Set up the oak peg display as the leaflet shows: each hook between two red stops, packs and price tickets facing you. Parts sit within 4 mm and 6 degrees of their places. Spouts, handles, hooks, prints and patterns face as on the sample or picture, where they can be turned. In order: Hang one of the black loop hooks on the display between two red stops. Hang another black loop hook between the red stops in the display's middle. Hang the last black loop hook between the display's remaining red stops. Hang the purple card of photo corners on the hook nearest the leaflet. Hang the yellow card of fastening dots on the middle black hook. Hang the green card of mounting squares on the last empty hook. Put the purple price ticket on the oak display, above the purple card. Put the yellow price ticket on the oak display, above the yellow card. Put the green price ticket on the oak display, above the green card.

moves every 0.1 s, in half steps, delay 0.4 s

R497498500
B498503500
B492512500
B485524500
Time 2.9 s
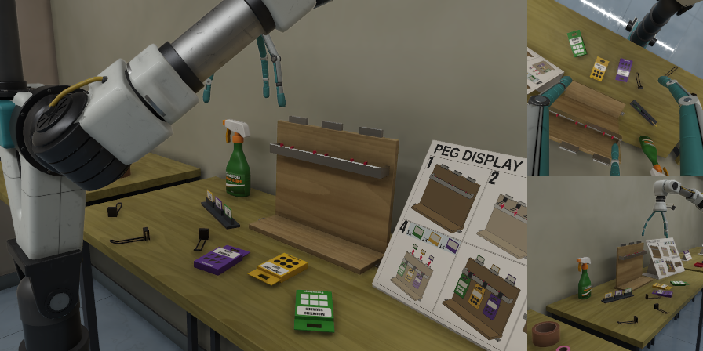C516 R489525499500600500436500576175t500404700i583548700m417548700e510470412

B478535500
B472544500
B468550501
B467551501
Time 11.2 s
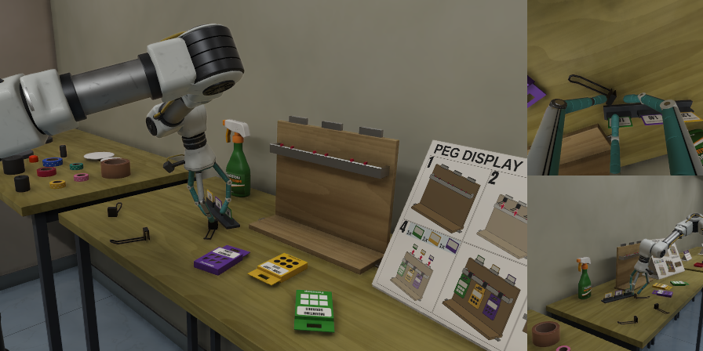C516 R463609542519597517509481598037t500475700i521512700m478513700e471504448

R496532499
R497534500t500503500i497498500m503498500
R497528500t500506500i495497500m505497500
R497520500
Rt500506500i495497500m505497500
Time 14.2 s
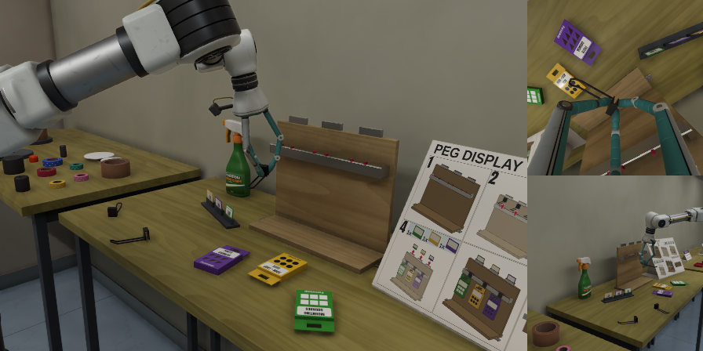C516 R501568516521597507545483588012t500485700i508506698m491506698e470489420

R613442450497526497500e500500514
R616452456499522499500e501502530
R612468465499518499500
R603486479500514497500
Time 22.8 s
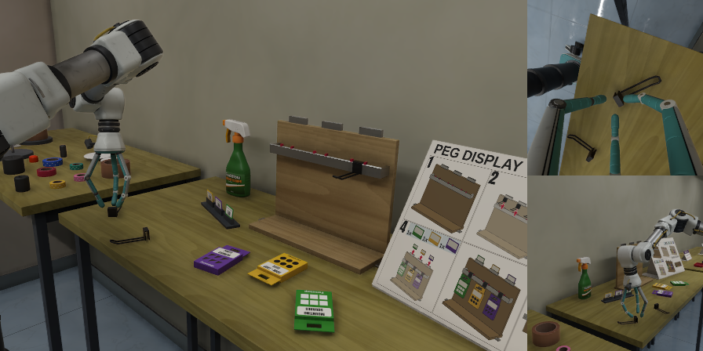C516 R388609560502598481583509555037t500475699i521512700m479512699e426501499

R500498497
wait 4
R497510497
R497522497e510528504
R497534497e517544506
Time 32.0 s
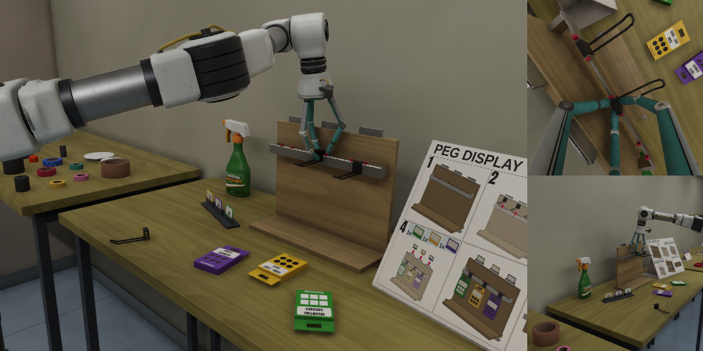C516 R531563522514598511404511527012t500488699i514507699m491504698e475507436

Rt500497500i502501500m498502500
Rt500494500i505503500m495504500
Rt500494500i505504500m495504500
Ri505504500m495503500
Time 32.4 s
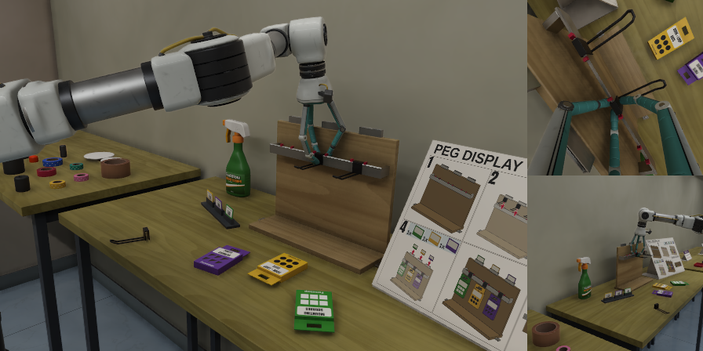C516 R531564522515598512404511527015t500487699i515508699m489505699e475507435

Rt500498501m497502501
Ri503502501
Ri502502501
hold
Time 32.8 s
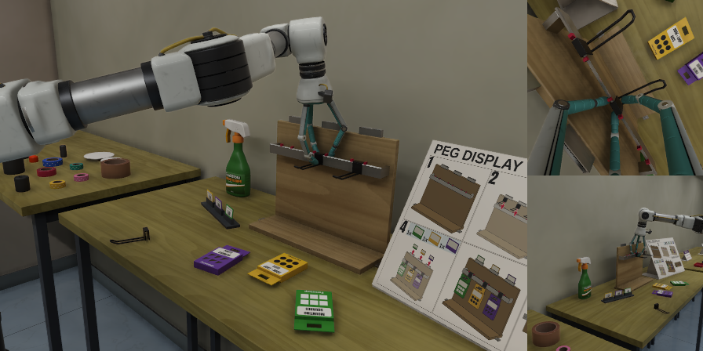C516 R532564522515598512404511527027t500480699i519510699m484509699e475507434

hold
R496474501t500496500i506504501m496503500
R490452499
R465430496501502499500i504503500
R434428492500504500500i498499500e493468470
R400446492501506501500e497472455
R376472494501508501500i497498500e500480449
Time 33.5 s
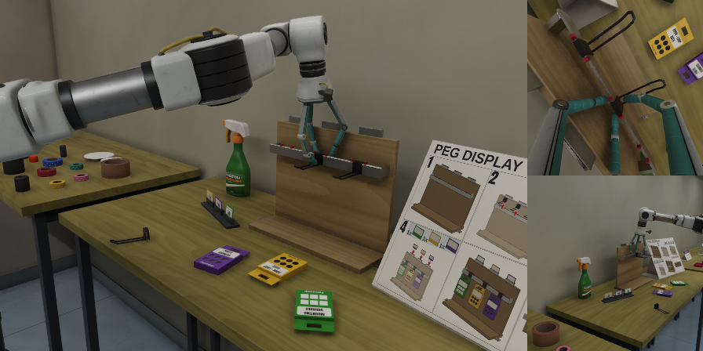C516 R531561522515598512404511527038t500476700i525514700m479512700e475506435

R364502496501510501500e503494449
R359520499501510501500e503500455
R360532500503510503500e503504466
R361540502503512503500e503506475
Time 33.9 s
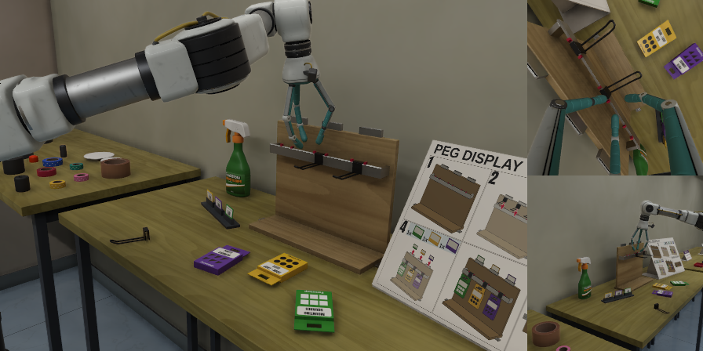C516 R521552521516598512405511529039t500475700i523514700m478513700e474502431

R364548502503512503500e503508483
R367552502503512503500
R368558503503512503500
R370560505501512504500
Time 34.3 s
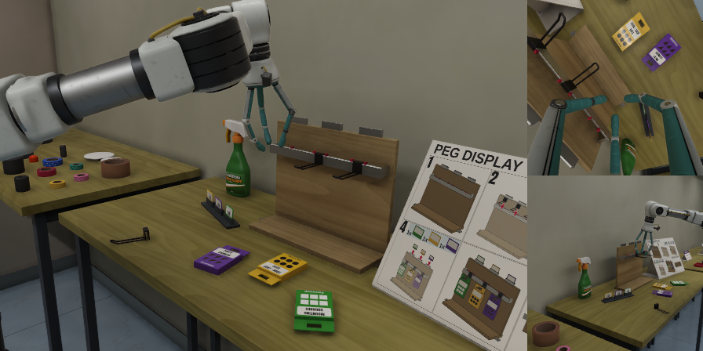C516 R495557521516598513407511536038t500475700i522513700m478513700e475500422

R370562505501512504500
R373564505500512503500e503510525
R374568503501510501500e500510537
R377570503500510503500
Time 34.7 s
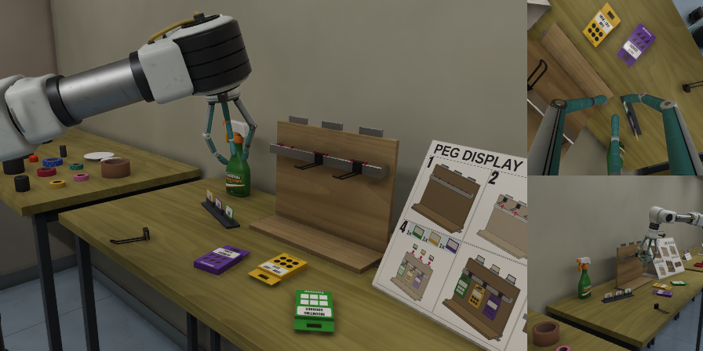C516 R473567522516598513410509543038t500475700i522513700m478513700e475502422

R380574503500512503500
R383576503500512503500
R387580502499510501500
R395580502497510500500
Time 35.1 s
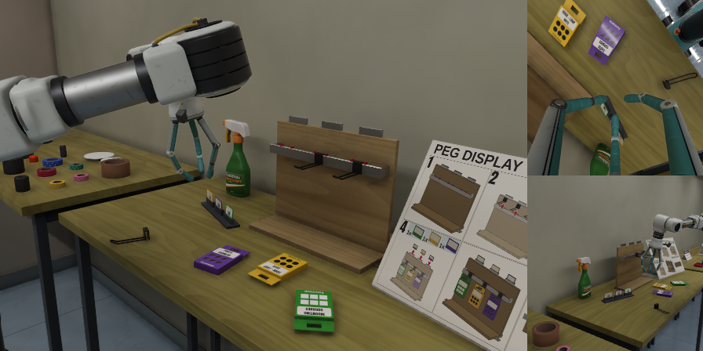C516 R452578523516598513413508548038t500475700i522513700m478513700e475503429

R409580502497508500500e490532569
R426576502497508500500
R446568500497506500500
R463560500
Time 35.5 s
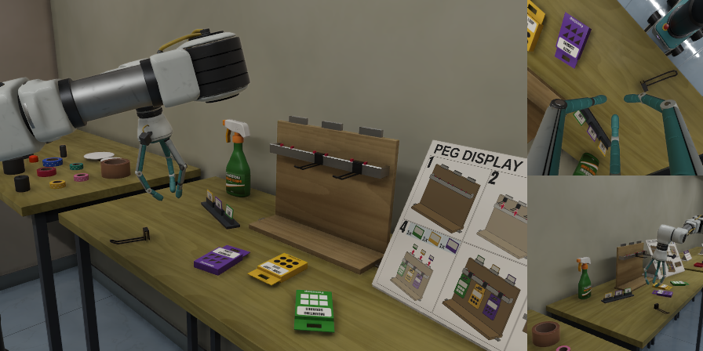C516 R434592523517598511416508554038t500475700i522513700m478513700e474508442

R479548501
R489536500500502500500
R494520500
hold
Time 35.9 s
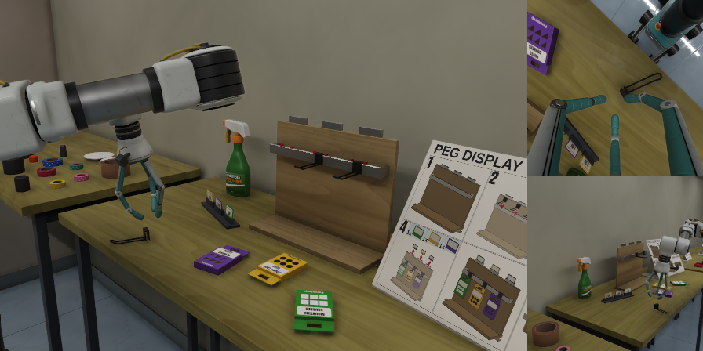C516 R424604523517598508418509557038t500475700i522513700m478513700e472513452

R497502500
hold
hold
hold
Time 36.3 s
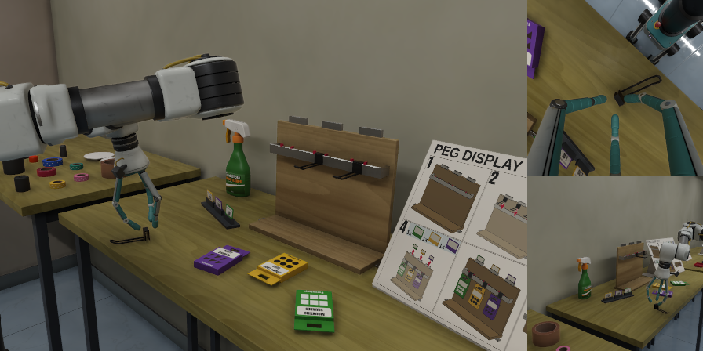C516 R423609523517598508419509558038t500475700i522513700m478513700e472516453

R497510500
R497522500
R497532500
R499534501t500504500i497498500m503498500
R497528500t500506500i495497500m505497500
R497520500t500506500i495497500
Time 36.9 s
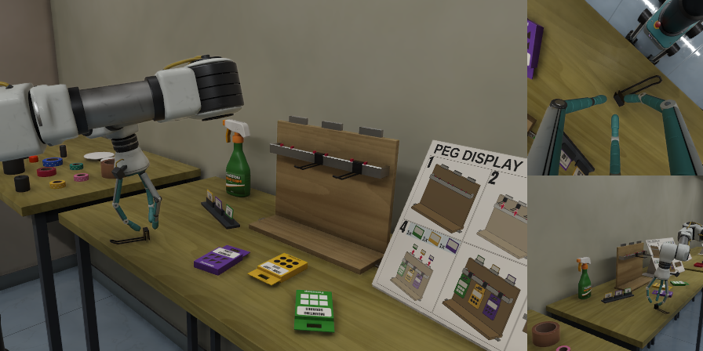C516 R423610523517598508419509558038t500475700i522513700m478513700e472518453

R497510500t500506500i495497500m505497500
Rt500506500i495497500m505497500
Rt500506500i496498500m505497500
Rt500506500i496498501m505497500
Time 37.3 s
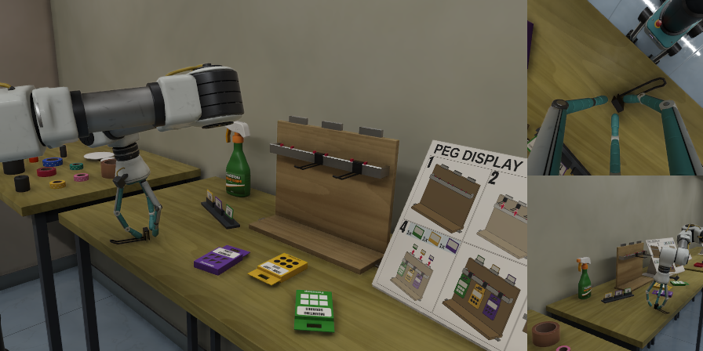C516 R423615523517598508419509558029t500480700i519511700m481511700e472521454

Rt500501500i501501501m505497500
Rt500503499i498499500m504498499
Rt500505497i495497498m505498497
Rt500507498i494496498m505499498
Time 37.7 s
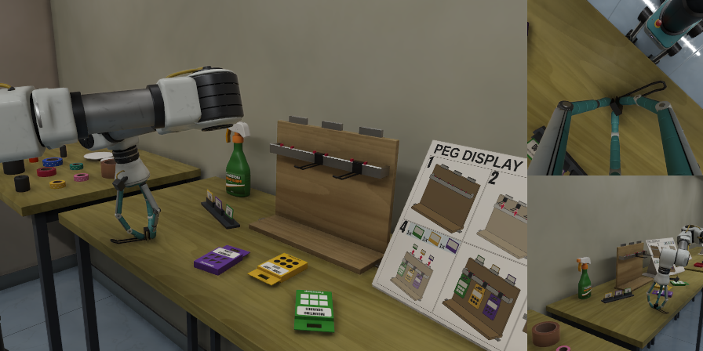C516 R423616523517598508419509558018t500486700i514508699m486508700e472521454

R500490500t500505499
R500470500
R510440501499498499500e503454480
R524412504499494499500
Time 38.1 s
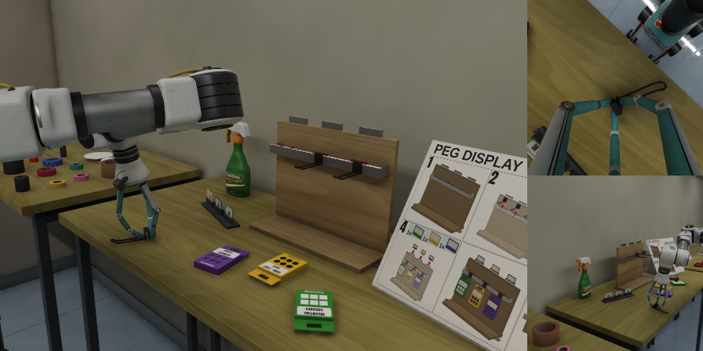C516 R423616523517598508419509558013t500489699i513508699m489505699e472521454

R545396506500492500500
R565392509499490501500i494495498m503501499
R579396509499490501500
R589400510499488501500
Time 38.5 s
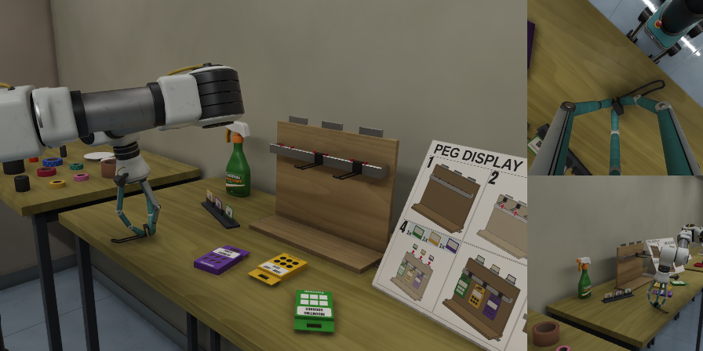C516 R424612523517598508419509558012t500490699i514508699m490505699e472519453

R593406509499486501500i494496498m503498499
R596408509500486503500e506472441
R599412509500486500500e505476448
R603414511500486500500e502476456
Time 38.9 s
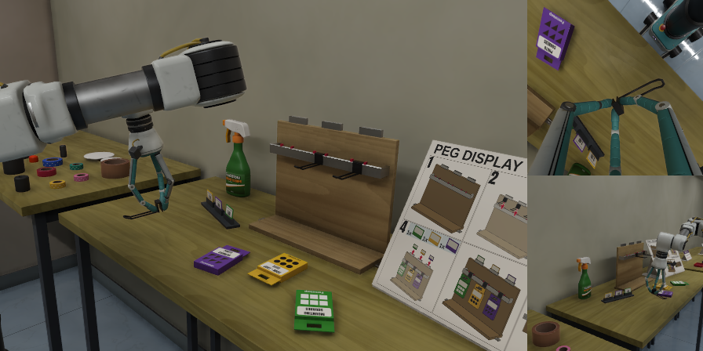C516 R435593525516598509415509552012t500490699i514508699m491506699e473507442

R606420513500484500500e500482466
R607422515500484500500
R609426516500484500500
R612430519500486500500
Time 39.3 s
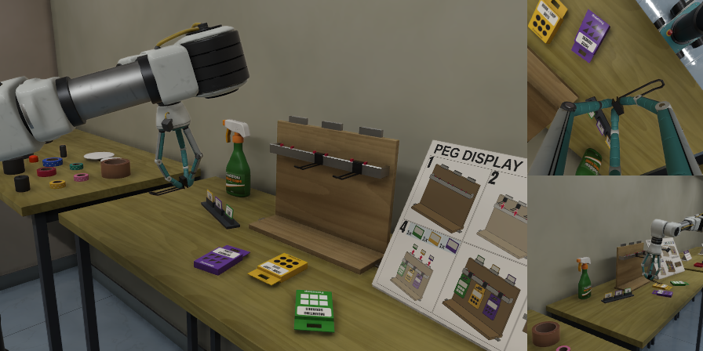C516 R450580526514599510412508546011t500490699i514508699m491505699e474504435

R614436522500486500500
R616440526500486500500e494494523
R614448528499486499500i494495498m503501499e491494534
R610456529499488499500e490496544
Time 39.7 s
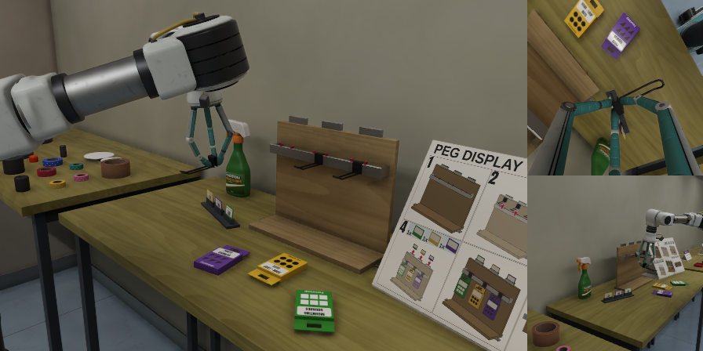C516 R468567529512599511408507538011t500490699i514509699m491504699e474501431

R602468532500490497500e490500552
R590478532500492497500i493496498m503498499e488504554
R578490530500494497500e488508554
R561502527500496497500e490512549
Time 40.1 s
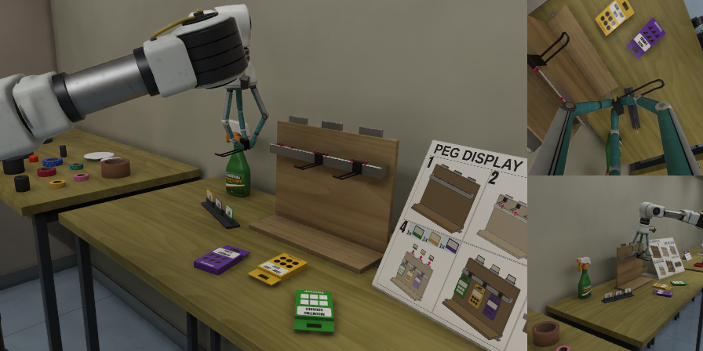C516 R488557533510599512405506530011t500490699i514508699m491505699e473500434

R545508523500496497500
R530512519
R515510513i495495498m503501499
R504506507500500497500
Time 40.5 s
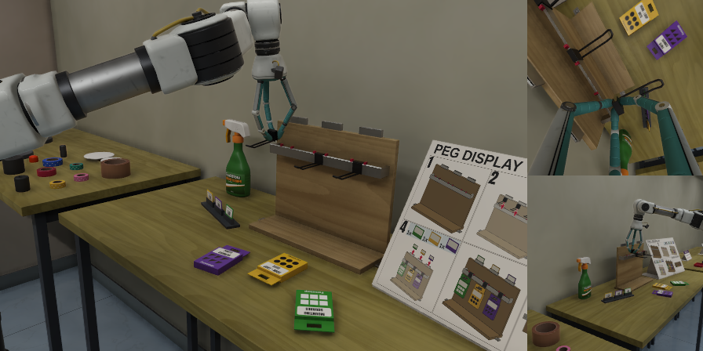C516 R506553538510599512403507525011t500491699i513509700m491504698e470500445

hold
R497498500
hold
hold
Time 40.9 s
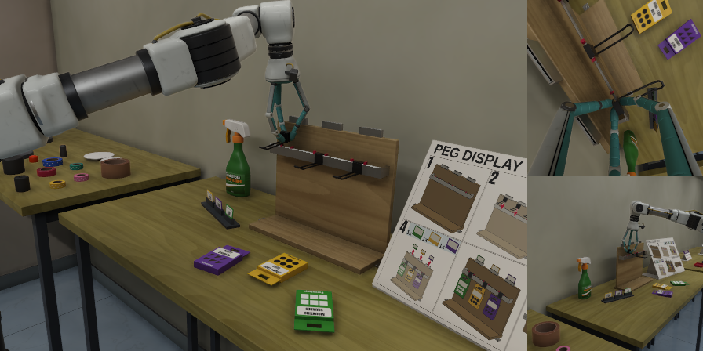C516 R512555542510599512403507523011t500491699i514508700m491504698e470502449

R497502503496504496500
R497506503493508493500
R497510503493508493500
R496514501
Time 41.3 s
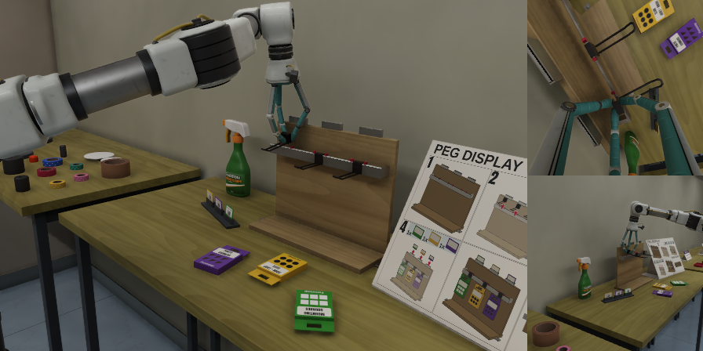C516 R512556542511599512403508523011t500491699i514508700m492504698e470502449

R496520501
R497522500499500499500
R497516500
hold
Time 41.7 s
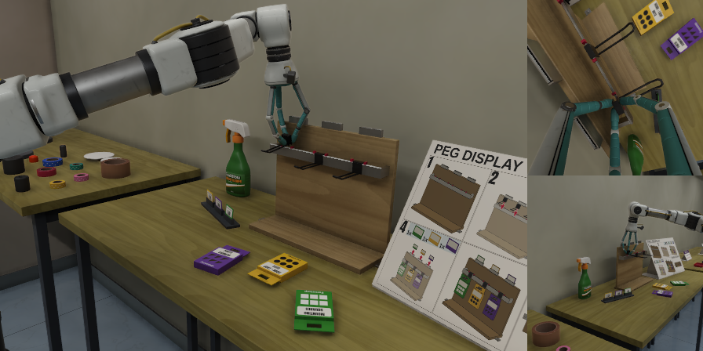C516 R512557542514599508404512527011t500491699i514508700m492504698e469502451

hold
hold
R497510500501500499500
R496518501503500497500
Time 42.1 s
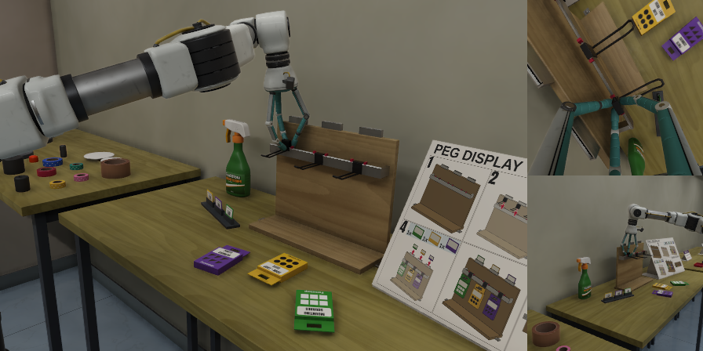C516 R513560542515599507404513527011t500491699i514508700m492504698e469503451

R497522500504500496500
R497520500504500496500i496496499m502501500
Rt500501500i499499500m501500500
Rt500499500i501500500m499500500
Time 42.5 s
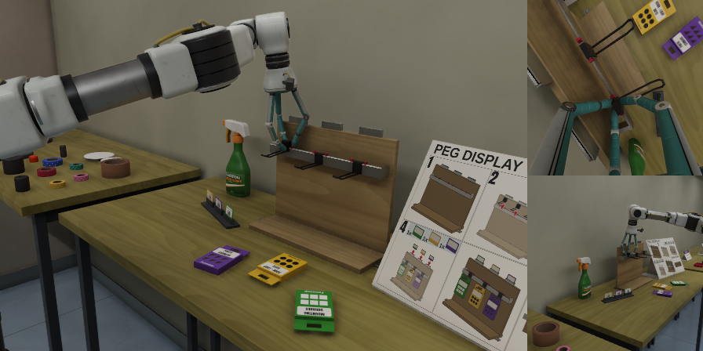C516 R513562542516598508405513527011t500491699i514508699m492504698e470504450

R497498500t500499500i501501500m499501500
Rt500498500i502501500m498502500
Rt500497500i502501500m498502500
Rt500492500i506503500m495503500
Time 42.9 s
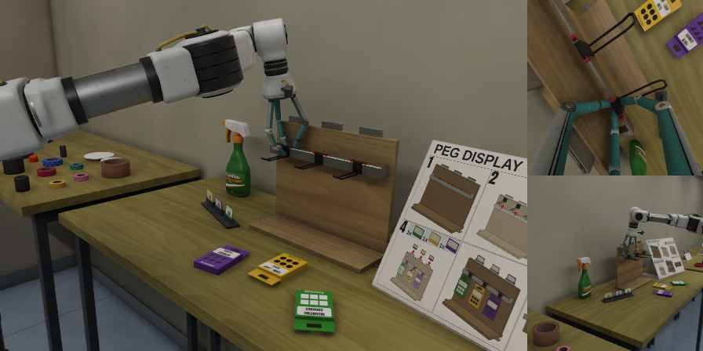C516 R513564542517598510405514527012t500490700i514509700m491504698e471505448

Rt500492500i508504501m494504501
Rt500494500i508504501m494503501
Ri507503501m496502501
R496486499t500495500i510505501m495503501
R494464500t500490500i516508500m491506500e493484504
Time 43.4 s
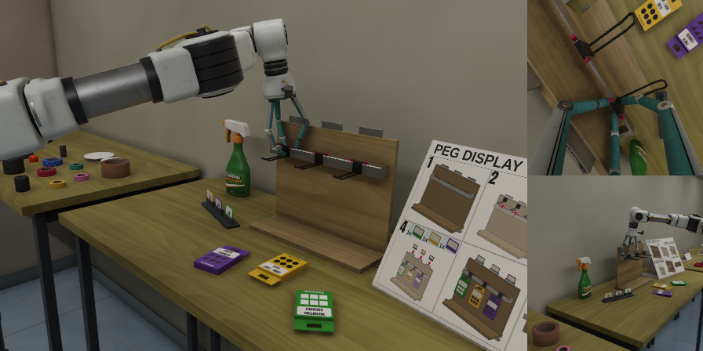C516 R513564542517598510405514527024t500482700i518511699m486508699e471505448

R482444487500498500500t500485500i521511500m487508500e494470491
R462432467499496501500t500483500m485509500
R438446443497494503500t500483500i511506500m484509500
R421476420497494506500t500483500i509506500m484509500
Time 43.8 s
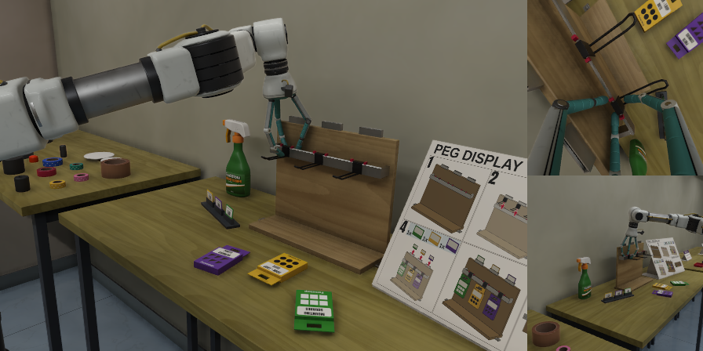C516 R513564542517598510405514527036t500477700i524515700m481511700e471505448

R414512410496492507500t500483500i512507500m484509500e522502400
R413540406494492508500t500487500i510506500m488507500e520514398
R417558408494492508500i505503500e518520407
R421572412493492510500i499500500
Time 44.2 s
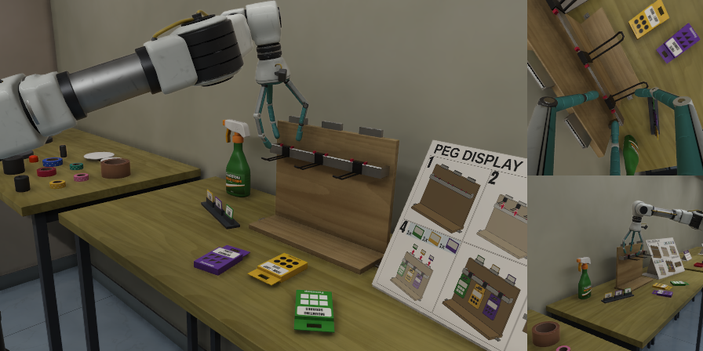C516 R505554534516598509404514524084t500453700i545526699m460523700e472500439

R427580415493490510500i498499500
R434590419493490510500
R440596419493490510500
R445600422493490510500
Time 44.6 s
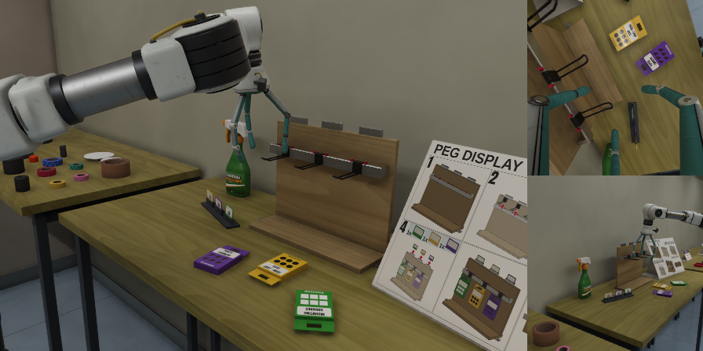C516 R491563518512599507402510520109t500440700i554531699m448530700e475502422

R448600425493492510500e503548435
R452600429494492508500e500544441
R458594435494492508500e498538446
R464586443496492507500
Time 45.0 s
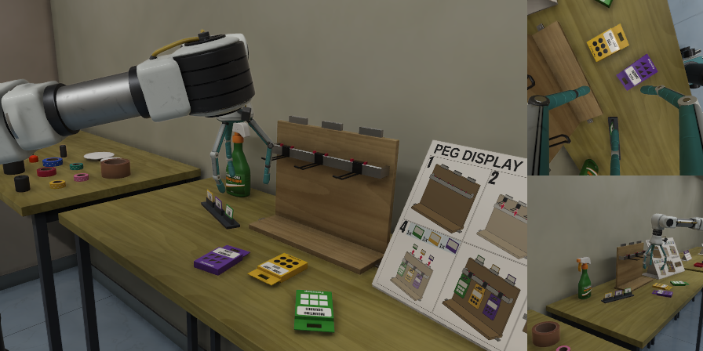C516 R481579505506600504401506513108t500440700i552530699m448530700e477510410

R471576453496494504500
R476564462497494503500
R482552473
R487538484
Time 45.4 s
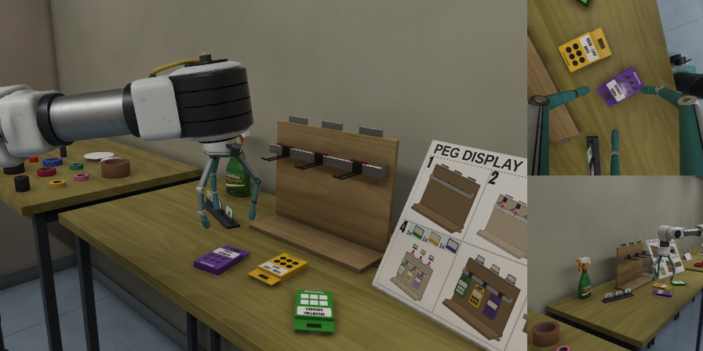C516 R473596493502600501400501509108t500440700i552530699m448530700e477517401

R493526493
hold
hold
hold
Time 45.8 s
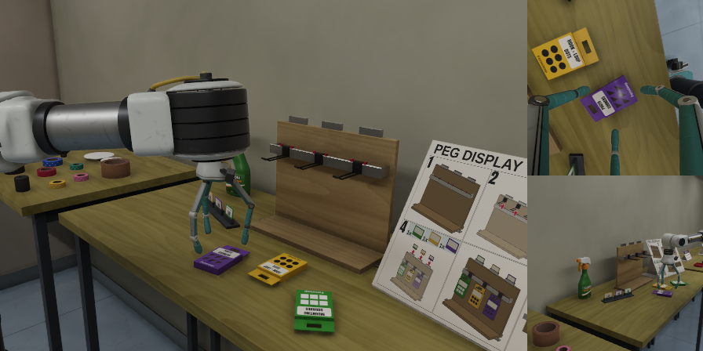C516 R470606488500600500400500506108t500440700i552530699m448530700e476522397

hold
R499512501
R499526501
R497540500
R497542500500498500500t500502500i498498500m502499500
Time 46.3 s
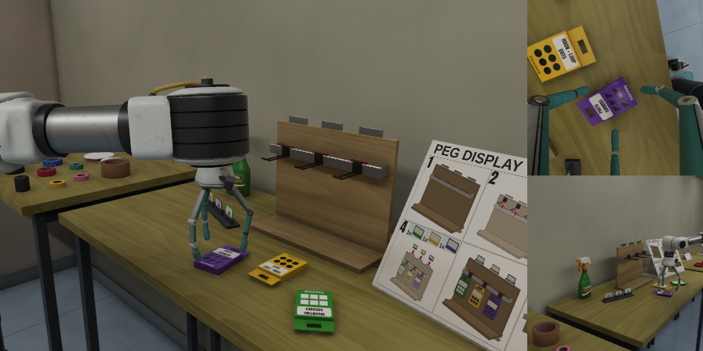C516 R470607487500600500400500506108t500440700i552530699m448530700e477523397

R497534500t500508500i493496500m507496500
R497522500t500511500i489494500m510494500
R497510500t500511500i489494500m510494500
Rt500512500i490494500m510494500
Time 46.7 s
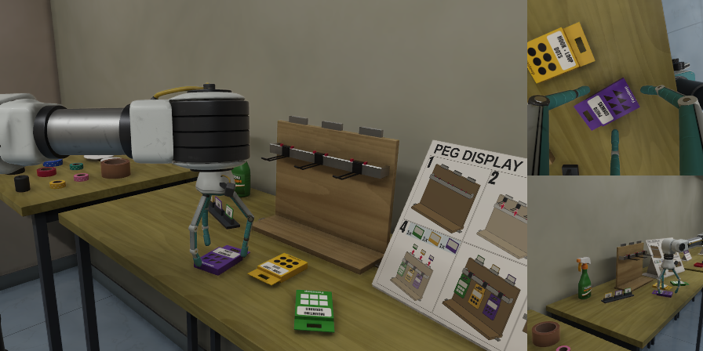C516 R470613487500600500400500506107t500440700i552530699m448530700e477525398

Rt500503500i496498500m504498500
Rt500506499i492496499m508495499
hold
Rt500507499i492495499m509494499
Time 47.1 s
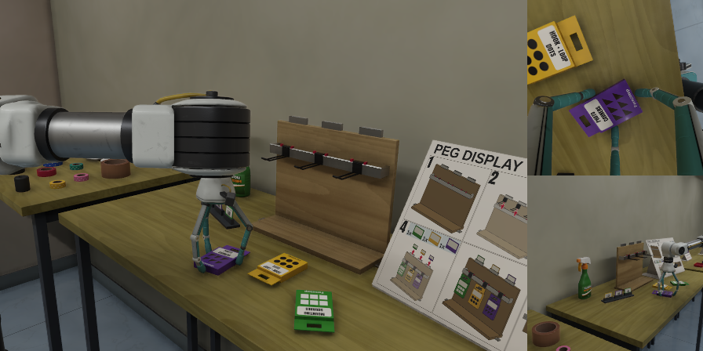C516 R470616487500600500400500505080t500453700i540523699m459523700e477527398

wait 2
R500474500501502499500
R506448500503502497500e496478484
R527420499509504489500
R550408496514506480500
R572416493520508472500
R582432492526510466500
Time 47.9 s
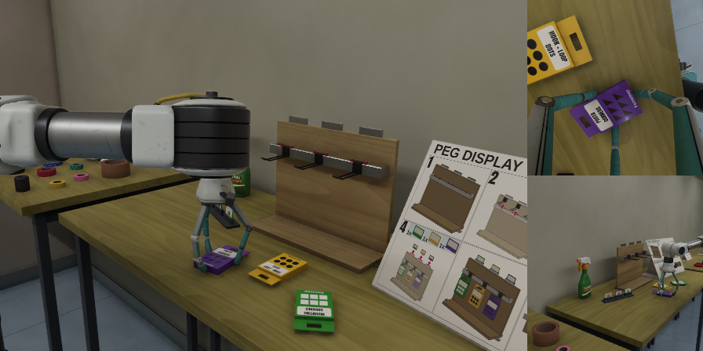C516 R471616487500600500400500505078t500455699i538522699m460523700e477526398

R582450489529510463500
R578464488531510461500
R571476484533510462500
R564482479533510462500
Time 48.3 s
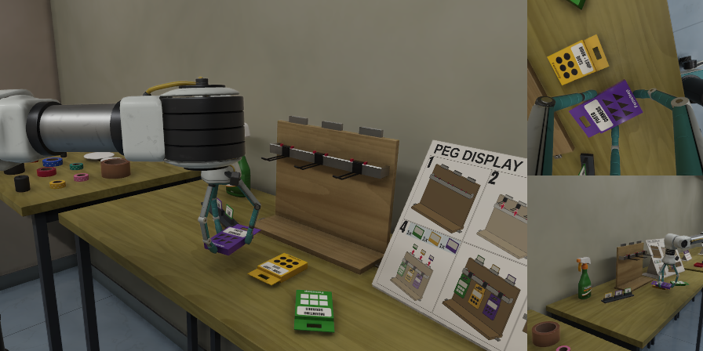C516 R480601487512599509401511510078t500455699i538522699m461523700e474522388

R558486474534508463500
R553486471536506465500
R550486468536506465500
R544486468538506465500
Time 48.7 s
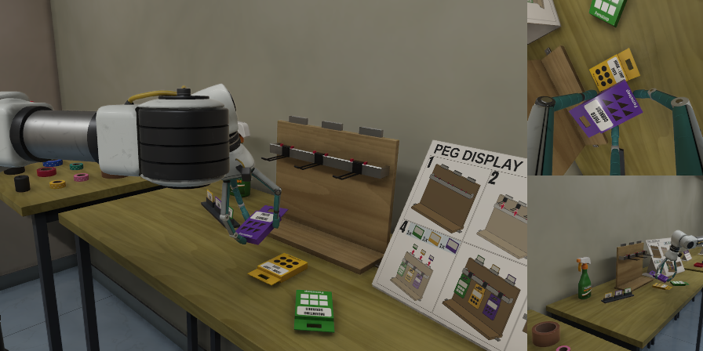C516 R496595486533591525406529519078t500455699i538522699m461523700e469526375

R541486468538504465500
R540484466540502466500
R537480469540500466500
R537480472538500468500
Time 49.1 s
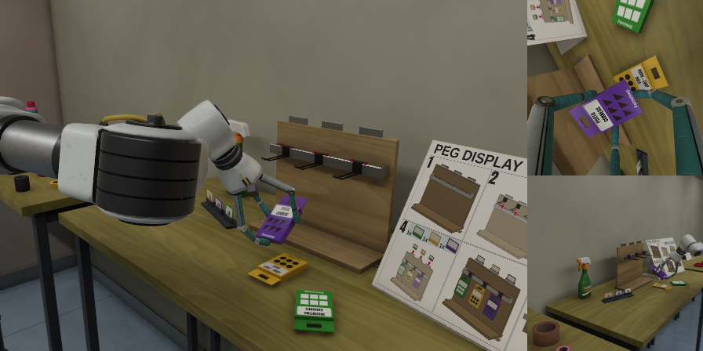C516 R507592482552576540415542530078t500455699i538522699m461523700e461531361

R535482479538498468500
R538484488538496468500
R537490497538494468500
R537494506537494469500
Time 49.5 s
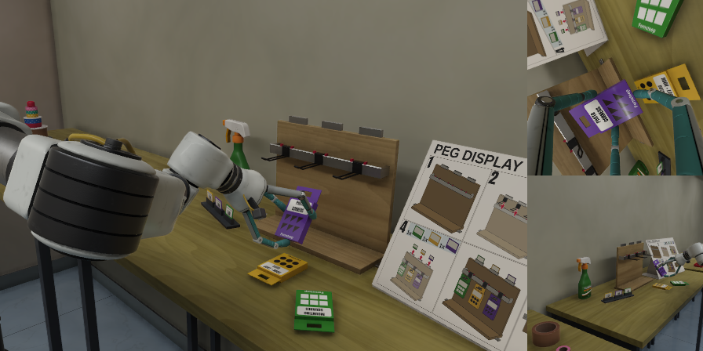C516 R515588477565554553424550543078t500455699i538522699m461523700e451533350

R530498513533492473500
R525498520530492476500
R520498520526492480500
R515498518520492483500
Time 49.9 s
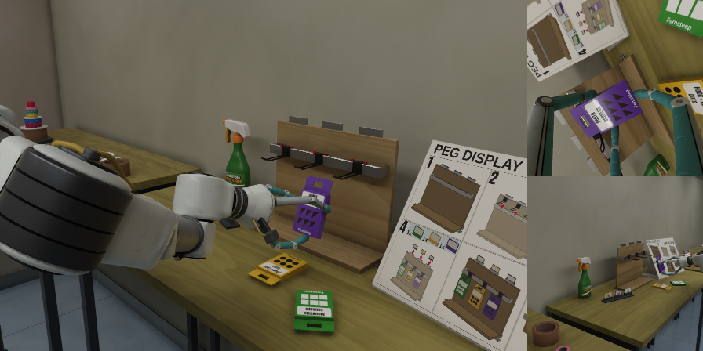C516 R522584476572531562432552552078t500455699i538522699m461523700e449534348

R511498517514494489500i492497499m508493498
R510496516
R506496511504498496500
hold
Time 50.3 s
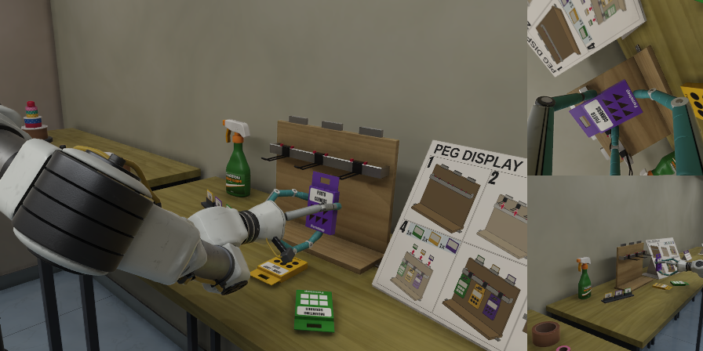C516 R528583479572507569438551560078t500455699i538522699m461523700e454536354

hold
hold
R496496501500502500500
Ri493495499m508495499
